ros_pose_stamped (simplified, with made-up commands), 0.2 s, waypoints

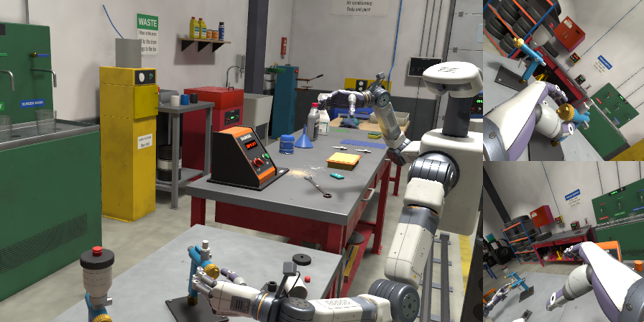R 451 -77 470, -1 90 -43, 94 16 31, 96, tips 15 -12 123, 21 106 124, 4 106 125, -13 107 122, -28 104 102. L 439 698 151, 85 -53 -1, -53 -84 -13, 46, tips 15 -16 124, 24 -77 125, 6 -77 125, -10 -40 66, -22 -40 58. Base. Camera -90 1501 654, 49 -84 -24, -86 -51 5
right_pose: {position: {x: 0.4515, y: -0.0770, z: 0.4700}, orientation: {x: -0.481, y: -0.695, z: -0.436, w: 0.309}}
right_gripper: {position: 0.0960}
right_thumb: {thumb_x: 0.0149, thumb_y: -0.0120, thumb_z: 0.1231}
right_index: {index_x: 0.0211, index_y: 0.1056, index_z: 0.1242}
right_middle: {middle_x: 0.0039, middle_y: 0.1063, middle_z: 0.1253}
right_ring: {ring_x: -0.0126, ring_y: 0.1067, ring_z: 0.1216}
right_little: {little_x: -0.0281, little_y: 0.1044, little_z: 0.1022}
left_pose: {position: {x: 0.4391, y: 0.6975, z: 0.1515}, orientation: {x: 0.668, y: -0.239, z: 0.688, w: 0.152}}
left_gripper: {position: 0.0456}
left_thumb: {thumb_x: 0.0150, thumb_y: -0.0165, thumb_z: 0.1242}
left_index: {index_x: 0.0235, index_y: -0.0770, index_z: 0.1254}
left_middle: {middle_x: 0.0064, middle_y: -0.0771, middle_z: 0.1254}
left_ring: {ring_x: -0.0098, ring_y: -0.0404, ring_z: 0.0656}
left_little: {little_x: -0.0217, little_y: -0.0398, little_z: 0.0577}
base: {forward: 0.0000, left: 0.0000, turn_left: 0.000}

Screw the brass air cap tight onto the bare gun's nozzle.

right_pose: {position: {x: 0.4512, y: -0.0770, z: 0.4701}, orientation: {x: -0.481, y: -0.695, z: -0.436, w: 0.309}}
left_pose: {position: {x: 0.4394, y: 0.6979, z: 0.1527}, orientation: {x: 0.699, y: -0.093, z: 0.645, w: 0.295}}
left_gripper: {position: 0.0458}
left_thumb: {thumb_x: 0.0144, thumb_y: -0.0161, thumb_z: 0.1243}
left_index: {index_x: 0.0235, index_y: -0.0774, index_z: 0.1254}
left_middle: {middle_x: 0.0058, middle_y: -0.0777, middle_z: 0.1253}
left_ring: {ring_x: -0.0098, ring_y: -0.0404, ring_z: 0.0661}
left_little: {little_x: -0.0218, little_y: -0.0399, little_z: 0.0592}
